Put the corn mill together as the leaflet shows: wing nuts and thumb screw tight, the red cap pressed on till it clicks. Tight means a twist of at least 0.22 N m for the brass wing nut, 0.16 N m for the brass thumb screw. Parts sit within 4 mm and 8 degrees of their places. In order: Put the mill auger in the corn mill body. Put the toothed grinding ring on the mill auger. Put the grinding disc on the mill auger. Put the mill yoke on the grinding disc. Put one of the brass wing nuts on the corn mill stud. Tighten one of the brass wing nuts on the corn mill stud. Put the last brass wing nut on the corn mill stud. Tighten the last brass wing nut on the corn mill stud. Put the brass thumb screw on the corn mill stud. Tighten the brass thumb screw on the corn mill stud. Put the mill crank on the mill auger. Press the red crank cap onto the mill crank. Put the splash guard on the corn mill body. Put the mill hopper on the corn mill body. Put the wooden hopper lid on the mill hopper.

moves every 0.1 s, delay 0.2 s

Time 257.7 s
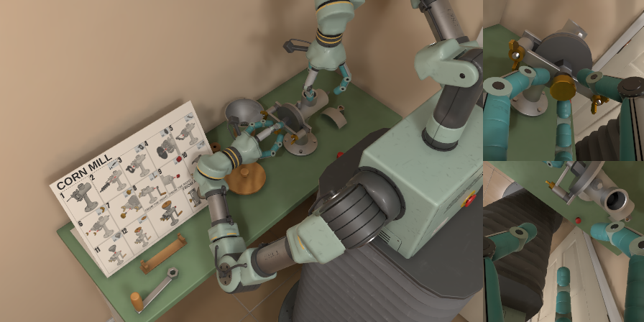C552 R554725481500600500566500575069t500458646i537521646m464521647e610667523 L528770485576503565518403482037t500527646i523487646m477487646e503782381

L501499500454498460500
L501498499454498460500
L501498499454499459500i500499500e500500501
L501499499454499459500
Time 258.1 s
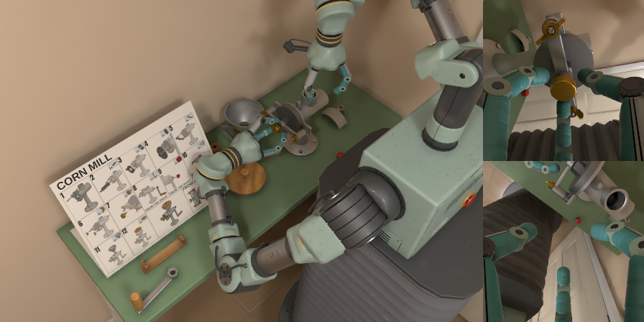C552 R554725481500600500566500575069t500458646i537521646m464521647e610667523 L528770485576502565470412537038t500527647i523487646m477487647e503782380

L501499500453499459500
L501499500453499460500
L501498499453499460500e499499501
L501498499454498460500
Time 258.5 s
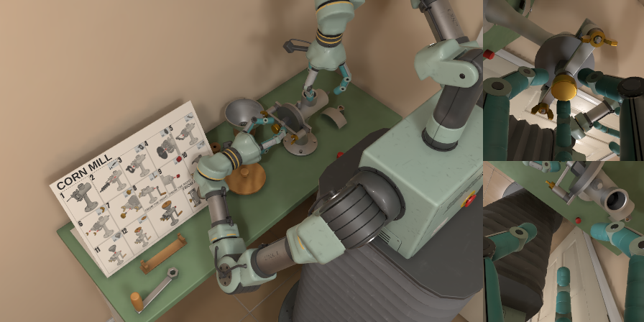C552 R554725481500600500566500575069t500458646i537521646m464521647e610667523 L528770485576502565438470572038t500527647i523486646m477487647e503782380

L501498499454498459500
L501499500454498460500
L501499499454499459500
L501498499454499460500e498498502
